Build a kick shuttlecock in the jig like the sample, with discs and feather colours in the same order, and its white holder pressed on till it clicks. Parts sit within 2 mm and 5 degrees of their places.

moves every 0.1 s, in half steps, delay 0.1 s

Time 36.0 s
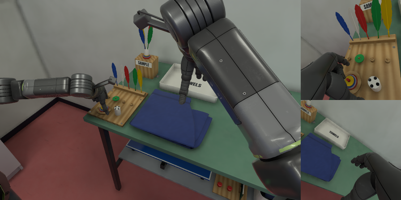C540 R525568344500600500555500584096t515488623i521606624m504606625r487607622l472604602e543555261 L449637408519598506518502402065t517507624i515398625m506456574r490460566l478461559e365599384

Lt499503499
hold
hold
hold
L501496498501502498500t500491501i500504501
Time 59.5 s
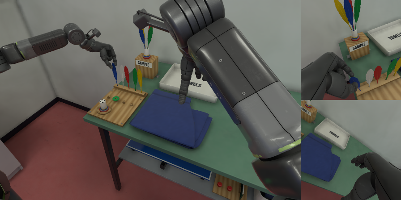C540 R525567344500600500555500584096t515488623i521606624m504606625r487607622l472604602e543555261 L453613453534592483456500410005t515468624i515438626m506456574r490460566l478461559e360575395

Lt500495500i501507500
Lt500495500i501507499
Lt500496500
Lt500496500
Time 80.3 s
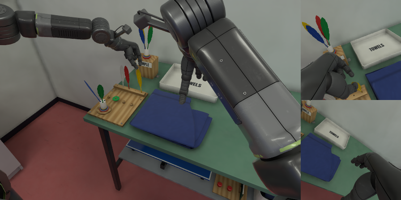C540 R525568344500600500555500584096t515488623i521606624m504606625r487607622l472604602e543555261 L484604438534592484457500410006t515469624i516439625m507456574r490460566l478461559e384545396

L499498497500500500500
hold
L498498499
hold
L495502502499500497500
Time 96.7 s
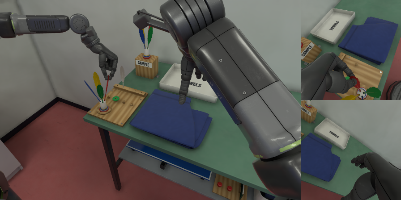C540 R525568344500600500555500584096t515488623i521606624m504606625r487607622l472604602e543555260 L454605414491591460413473459000t515458624i516446625m506456566r490459559l478459554e364548398

L498498499
hold
Lt501497499i501503499
Lt500499500i500501500
Lt500501500i500499500
Lt500502500i500498500
Lt500502500i500498500
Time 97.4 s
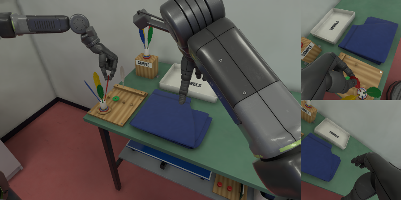C540 R525568344500600500555500584096t515488623i521606624m504606625r487607622l472604602e543555260 L454605415491591460413473459000t515459625i516445626m506456566r490459559l478459554e364548398

Lt500503500i499497500
Lt500507500i499494500m500500502r500500502l500500502
Lt500507500i499495500m500500505r500500503l500501504
Lr500500504
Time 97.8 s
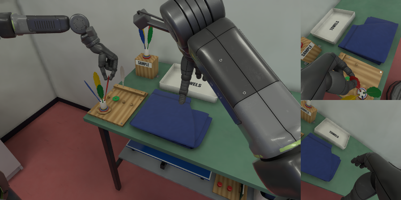C540 R525568344500600500555500584096t515488623i521606624m504606625r487607622l472604602e543555260 L454605415491591460413473459000t515463625i516442625m506456567r490459559l478459554e364548398

Lm500500505r500499503l501501503
Lr500500502l501501502
Lr500500502l501500502
Lm500500502r500501502l500500501
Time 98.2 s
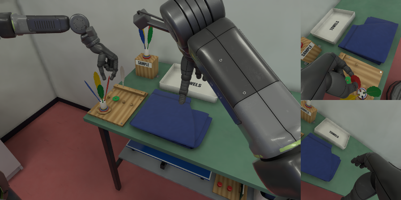C540 R525568344500600500555500584096t515488623i521606624m504606625r487607622l472604602e543555260 L454605415491591460413473459005t515468625i515438626m506456573r490459564l479461559e364548398

Lm500500501
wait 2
L498494499
L500488500
L506476501
L510462503
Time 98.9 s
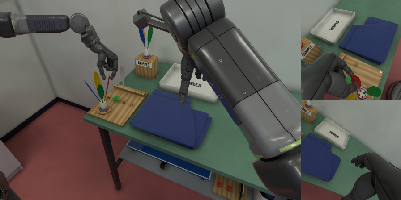C540 R525568344500600500555500584096t515488623i521606624m504606625r487607622l472604602e543555260 L455604415491591460413473459006t515468625i515438626m506456574r490460565l479461559e364548398

L504454505t500505500i500495500e504478497
L488450505503496499500t500511500i499490500e490468497
L461452505507490499500t500516500i499485500e459470496
L434452506513482500500t500514500i500487500e429470490
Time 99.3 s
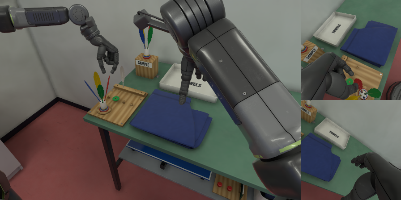C540 R525568344500600500555500584096t515488623i521606624m504606625r487607622l472604602e543555260 L455597416491591460413473458012t515472625i515434626m506456574r490460566l479461559e364543398

L411460505514478503500e407478483
L404456506515478501500e402476476
L401456507515478501500
L404458506515478501500
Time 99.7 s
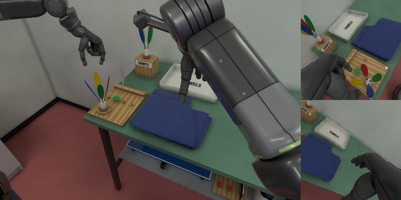C540 R525567344500600500555500584096t515488623i521606624m504606625r487607622l472604602e543555261 L440588417496595469420478444032t515486625i515421626m506456574r490460566l479461559e347538394

L407462505514478503500
L410460504514478503500
L424466503512482502500
L444474502510486503500
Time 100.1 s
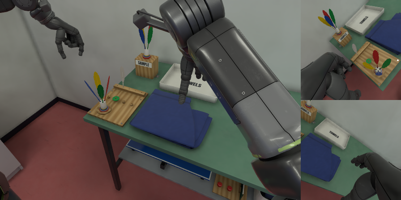C540 R525567344500600500555500584096t515488623i521606624m504606625r487607622l472604602e543555261 L421580419499598478431484430032t515486625i515421626m506456574r490460566l479461559e330537387

L470486500
L488492501502498501500
L498498499
hold
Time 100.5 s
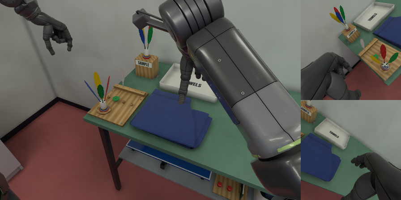C540 R524567344500600500555500584096t515488623i521606624m504606625r487607622l472604602e543555261 L413577420500599483435487425032t515486625i515421626m506456574r490460566l479461559e323538384

hold
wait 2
L501498498
L502498496
hold
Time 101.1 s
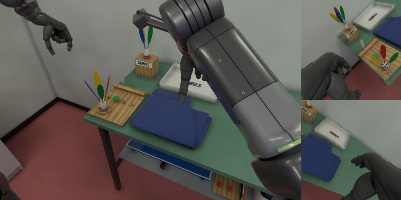C540 R524567344500600500555500584096t515488623i521606624m504606625r487607622l472604602e543555261 L413577420500599483435487425032t515486625i515421626m506456574r490460566l479461559e323538384

hold
hold
hold
hold
